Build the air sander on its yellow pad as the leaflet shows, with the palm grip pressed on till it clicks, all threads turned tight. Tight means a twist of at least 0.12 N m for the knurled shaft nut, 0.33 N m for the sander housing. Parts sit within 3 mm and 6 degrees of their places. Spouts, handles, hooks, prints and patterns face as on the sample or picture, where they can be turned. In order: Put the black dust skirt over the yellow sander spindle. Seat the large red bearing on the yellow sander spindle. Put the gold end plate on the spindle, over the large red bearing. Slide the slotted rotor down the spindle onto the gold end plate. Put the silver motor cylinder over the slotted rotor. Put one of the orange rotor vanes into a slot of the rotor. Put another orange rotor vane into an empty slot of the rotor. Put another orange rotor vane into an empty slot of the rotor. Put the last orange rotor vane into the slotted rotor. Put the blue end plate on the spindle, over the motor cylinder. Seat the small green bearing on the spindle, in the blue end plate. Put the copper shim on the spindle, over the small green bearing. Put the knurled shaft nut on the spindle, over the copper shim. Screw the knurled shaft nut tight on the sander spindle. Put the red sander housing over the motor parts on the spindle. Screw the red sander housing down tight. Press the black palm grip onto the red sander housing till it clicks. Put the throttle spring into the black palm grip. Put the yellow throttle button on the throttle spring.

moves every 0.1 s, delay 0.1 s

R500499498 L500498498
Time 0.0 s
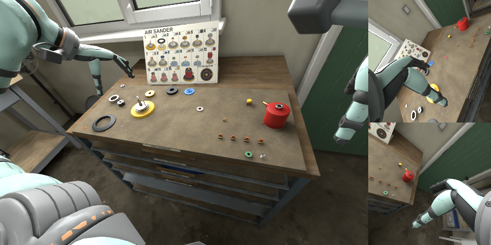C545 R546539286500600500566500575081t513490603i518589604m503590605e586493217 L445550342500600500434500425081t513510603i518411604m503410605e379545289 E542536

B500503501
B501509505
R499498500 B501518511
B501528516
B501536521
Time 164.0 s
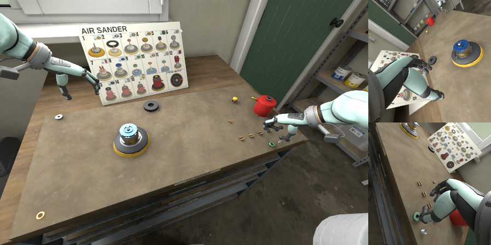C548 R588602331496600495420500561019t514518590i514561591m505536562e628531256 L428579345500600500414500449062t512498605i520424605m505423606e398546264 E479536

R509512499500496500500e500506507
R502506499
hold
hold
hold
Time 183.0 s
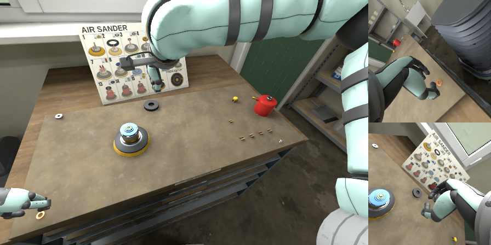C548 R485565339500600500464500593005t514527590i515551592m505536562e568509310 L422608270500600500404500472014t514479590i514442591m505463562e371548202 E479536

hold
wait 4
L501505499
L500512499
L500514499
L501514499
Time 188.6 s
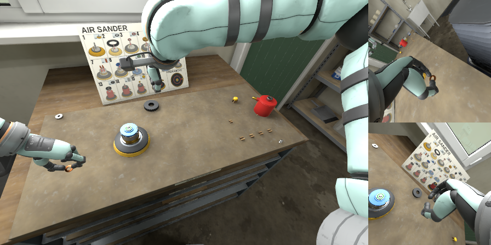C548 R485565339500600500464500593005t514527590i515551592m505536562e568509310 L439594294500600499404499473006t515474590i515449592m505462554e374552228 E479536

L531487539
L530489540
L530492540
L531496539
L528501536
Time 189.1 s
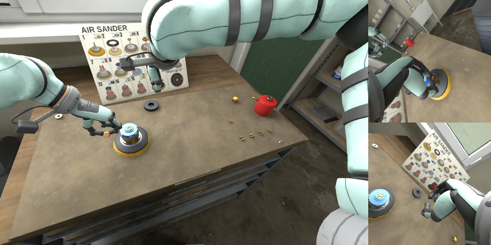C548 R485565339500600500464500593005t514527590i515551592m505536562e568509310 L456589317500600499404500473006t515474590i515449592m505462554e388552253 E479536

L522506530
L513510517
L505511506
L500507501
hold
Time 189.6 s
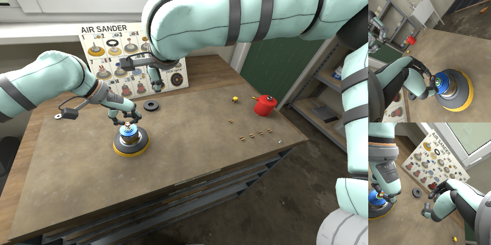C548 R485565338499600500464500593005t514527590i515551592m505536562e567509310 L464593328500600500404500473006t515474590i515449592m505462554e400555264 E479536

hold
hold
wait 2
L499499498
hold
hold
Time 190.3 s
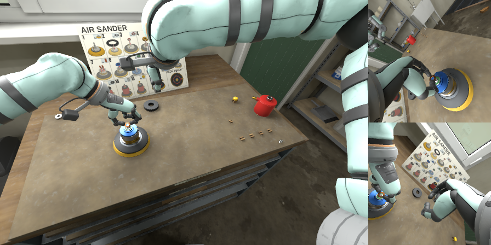C548 R485565339499600500464500593005t514527590i515551592m505536562e567509310 L464594328501600500404501473006t515474590i515449592m505462554e400555264 E479536

hold
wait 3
L500499499499500499500
L501501499
L501504499
L500506499
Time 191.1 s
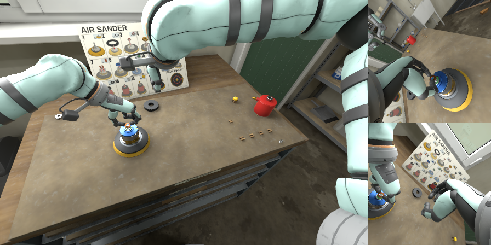C548 R485565339499600500464500593005t514527590i515551592m505536562e567509310 L464595328501600499404501473006t515474590i515449592m505462554e400556264 E479536

L500505499
L500504499
L500502499
hold
hold
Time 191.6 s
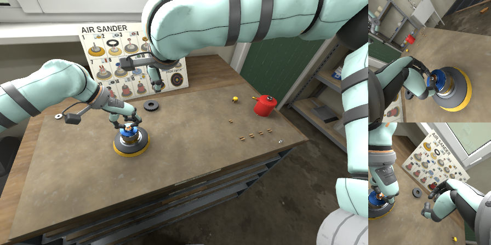C548 R485565339499600500464500593005t514527590i515551592m505536562e567509310 L464597328501600499404501473005t515474590i515449592m505462554e400558264 E479536

Lt500498500i500502499
L501499499t500500501i500501500
Lt500501500i500499500
L500499499t500502500i500498500
Lt500503500i500497500
Lt500504500i500496500
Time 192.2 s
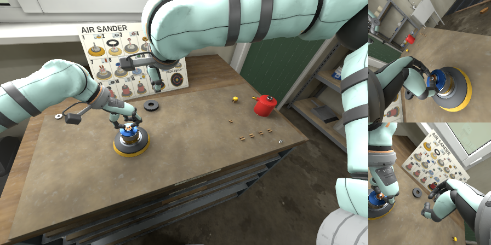C548 R485565339499600500464500593005t514527590i515551592m505536562e567509310 L464597328501600499404501473007t515475590i515448592m505462554e400558264 E479536

Lt500505500
R500499500 L500497499i499496500m500500501
R501500504500496499500 L499492499500498500500t499506500i499493500m500501504
R501502507500491499500 L495486500500495500500t499503501i499494500m500500505
R502504510501487500500 L482484504500487500500m500500505
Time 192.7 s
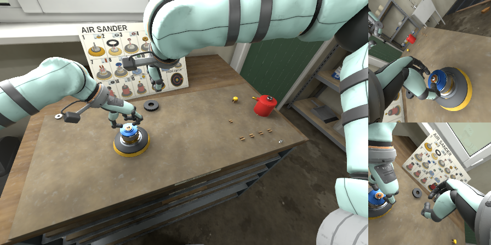C548 R485566340500600500460500592005t514527590i515551592m505536562e568509310 L463595328501600499404501470017t514482590i515441592m505463556e400557264 E479536

R502505512501484501500 L468484509500479500500m500500504
R502505512500482501500 L459488511500472500500m500501503
R502505511500482500500 L456493512500467500500e481485482
R501504510500482500500 L456497512500466500500m500500501
R501504510500482500500e503512504 L459499511500466501500m500500501
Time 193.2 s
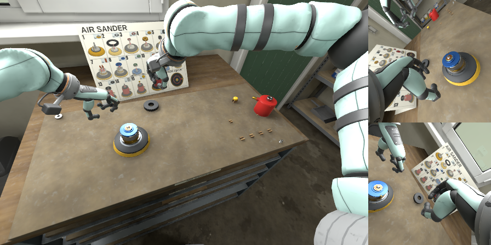C548 R486569347500600500433500575005t514527590i515551592m505536562e574518313 L444590334502600499430501429019t514483591i514439592m505464562e391550256 E479536

R502504510500482500500 L461500511501465501500
R502504509500482501500 L462501510501465501500
R501504509500482501500 L463503510500465501500
R501504509501482500500 L462504511500465501500
R502504509501482500500 L462506511500465501500
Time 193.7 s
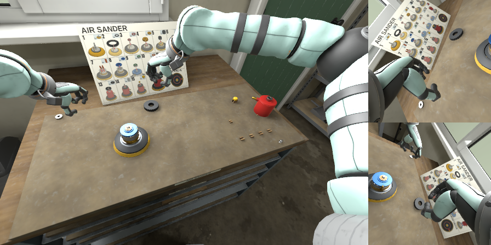C548 R486572353500600500412500548005t514527590i515551592m505536562e576525315 L421592341501600500489500401019t514483591i514439592m505464562e386544250 E479536

R502504509500483500500 L461507511500465501500
R502504509500483500500 L460509511500465501500
R501504510500482500500 L459512512499466501500
R502504510501482500500 L461518511499469501500
R502505511501482500500 L465523509500472501500
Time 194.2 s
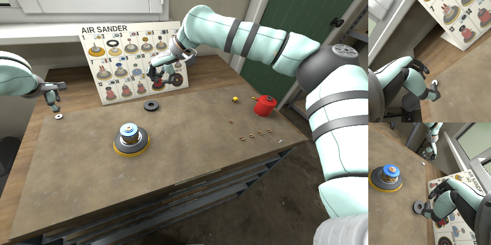C548 R487575359500600499401500515005t514527590i515551592m505536562e572534318 L399598348501600500552499415019t514483591i514439592m505464562e390544254 E479536

R501505511500482500500 L478521505500481501500
R501505511500483500500 L492516502500491501500
R502504510501486500500 L499508499500496501500
R502503508501489500500
R501501503
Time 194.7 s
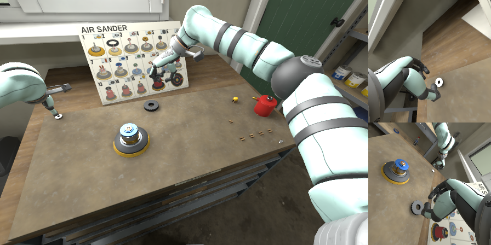C548 R487578365499600500401499484005t514527590i515551592m505536562e563541320 L391607350500600500572500431019t514483591i514439592m505464562e395549259 E479536

hold
R501499499
R501499499500500500500
hold
hold
hold
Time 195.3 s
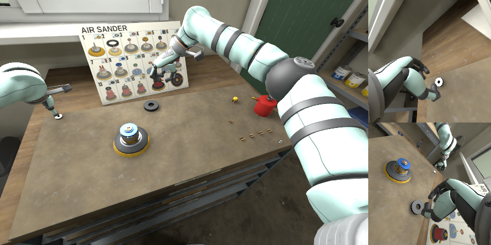C548 R488579366499600500402499481005t514527590i515551592m505536562e561542321 L391607350500600500572500430019t514483591i514439592m505464562e395549260 E479536

hold
hold
R500497498
hold
L501498498
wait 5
L500506499
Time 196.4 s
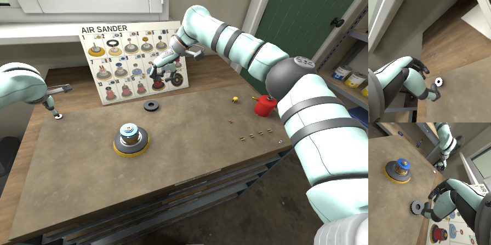C548 R487579366500600500402499481005t514527590i515551592m505536562e561542321 L391607350500600500572500430019t514483591i514439592m505464562e395549260 E479536

L500513499
L500517499
L501517499e506509505
L501512498
L500507498
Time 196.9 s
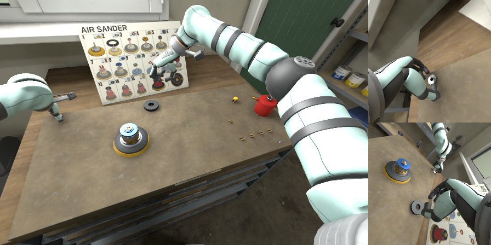C548 R487579366500600500402500481005t514527590i515551592m505536562e561542321 L391615350500600500572500430019t514483591i514439592m505464562e396552260 E479536

hold
L501499498
hold
Li499500500
Lt501497499i500503500
Lt501491499i501508500
Lt500496500i500501500
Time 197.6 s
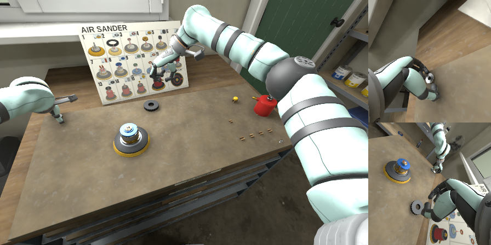C548 R487579366500600500402499481005t514527590i515551592m505536562e561542321 L391616350500600500572500430018t514482591i514439592m505464562e396553261 E479536

Lt500498499i500502499m500500498
Lt500498499i500502499m500500497
Lt500498499
Li500503499m500500497
Lt500498499i500503499
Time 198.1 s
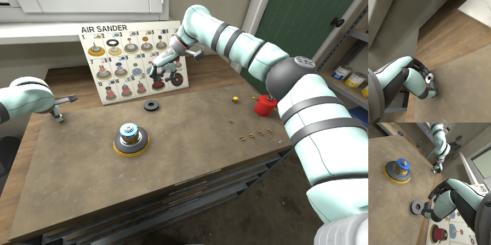C548 R487579366500600500402499481005t514527590i515551592m505536562e561542321 L391616350500600500572500430010t514476590i514444591m505464560e396553261 E479536

Lm500500497
Lt500497500
Li500503500m500500497
Lt501497499
Lt501497499m500499498
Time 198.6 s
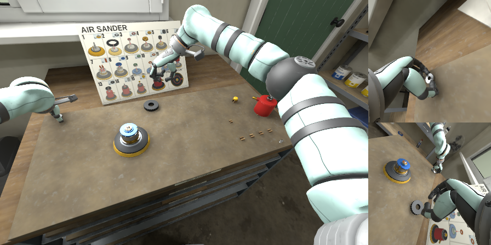C548 R487579366500600500402499481005t514527590i515551592m505536562e561542321 L391616350500600500572500430009t514476590i514444591m505464556e396553261 E479536

Li501504499
Lt500496499
hold
L500497499
L500495499
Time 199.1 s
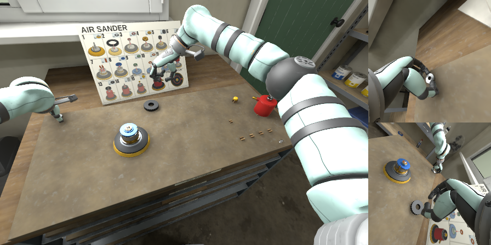C548 R487579366500600500402499481005t514527590i515551592m505536562e561542321 L391616350500600500572500430009t514476590i515445591m505463554e396553261 E479536

L501493498
L501492498
hold
L500496499
hold
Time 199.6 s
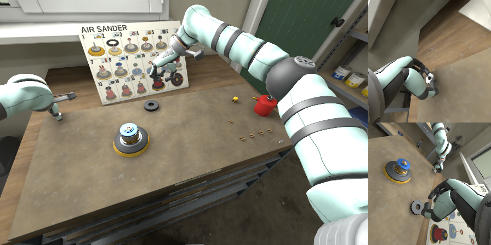C548 R487579366500600500402499481005t514527590i515551592m505536562e561542321 L391614350500600500572500430009t514476590i515445592m505463554e396552260 E479536

hold
L502491498
L506483496500499500500
L517475493500497500500
L529470490500496500500
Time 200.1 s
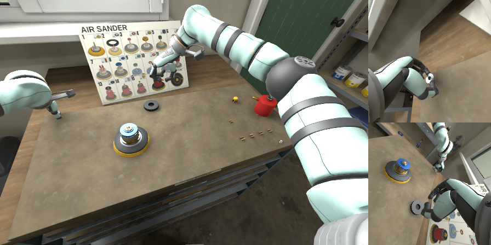C548 R487579366500600500402499481005t514527590i515551592m505536562e561541321 L392610349500600500572500431009t514476590i515445592m505463554e395550260 E479536

L538470487500495500500
L544473484500494500500
R501499499 L548477483499493499500e513481509
L550481484499493499500e518480512
L551483483499492500500
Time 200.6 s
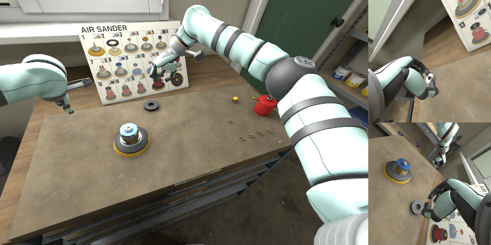C548 R487579366500600500402499481005t514527590i515551592m505536562e561542321 L413596343501600501579500439009t514476590i515445592m505463554e397540261 E479536

L551485482499492500500
L552487483500493499500
L552489483500493499500
L552491482499493499500
L551495482499494499500
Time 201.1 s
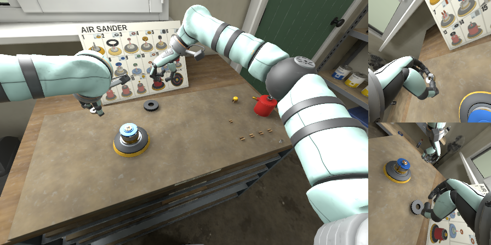C548 R487579366500600500402499481005t514527590i515551592m505536562e561542321 L441589334501600501587500450009t514476590i515445592m505463554e410529268 E479536

L547501484500495500500
L539506486500496500500
L523509491499497499500
L509510496
L502507498t502496499
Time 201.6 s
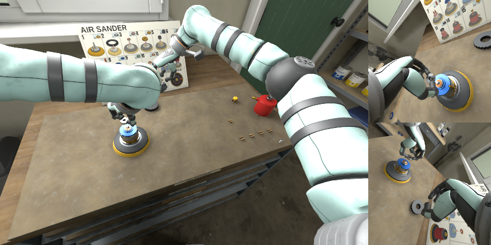C548 R487579366499600500402499481005t514527590i515551592m505536562e560542321 L463591327501600501591499458009t514476590i515445592m505463554e426524274 E479536

hold
hold
hold
hold
hold
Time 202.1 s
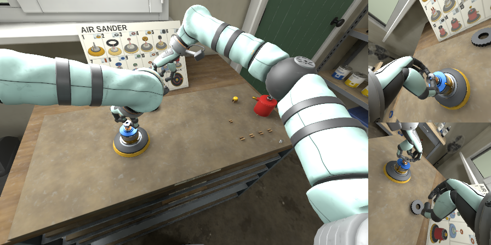C548 R487579366499600500402499481005t514527590i515551592m505536562e560542321 L464593327502600500591498459009t516476591i515445592m505463554e427525274 E479536

L498499499
hold
hold
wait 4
L499500498
L499501497500500501500
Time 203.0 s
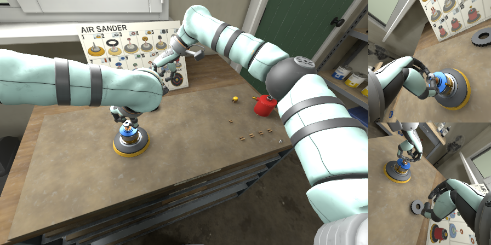C548 R487579366499600500402499481005t514527590i515551592m505536562e560542321 L463594327502600500591498458009t516476591i515445592m505463554e427525274 E479536

L499502497
L499502498
L500502499
L500501499
L499500498
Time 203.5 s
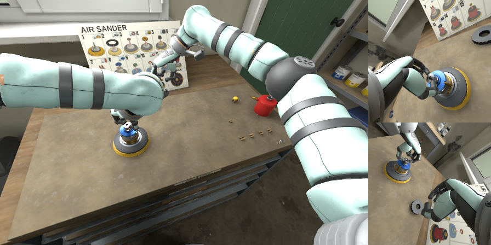C548 R487579366499600500402499481005t514527590i515551592m505536562e560542321 L463596327501600500591499459010t516476591i515445592m505463554e428526275 E479536

hold
L499499499
hold
L499499499500502500500t499494498i500504498
L499499499500513500500t500491497i501507497
L499499499500527499500t500490496i501508496
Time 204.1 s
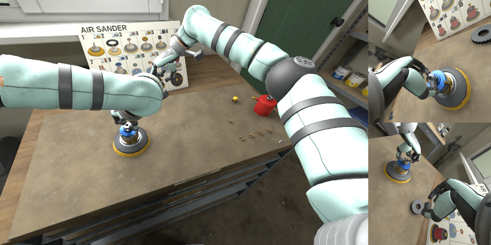C548 R487579366499600500402499481005t514527590i515551592m505536562e560542321 L463596327501600500589499455009t515476591i515445591m505463554e427527275 E479536

L499499499500538499500m500500499
L499500499501545500500
L499500499501548500500
L499500500500548500500
L499500500500548500500
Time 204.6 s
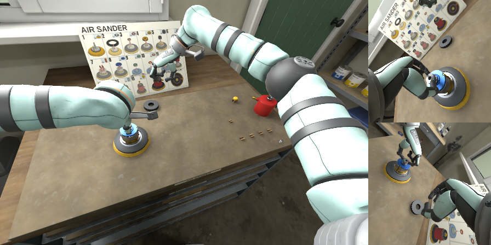C548 R487579366499600500402499481005t514527590i515551592m505536562e560542321 L463596327501600499531499405009t515476591i515445591m505463553e408537269 E479536

L499499500500549499500
L500499500500549499500
L500500500501548500500
L500499500501549500500
L500499500500548499500
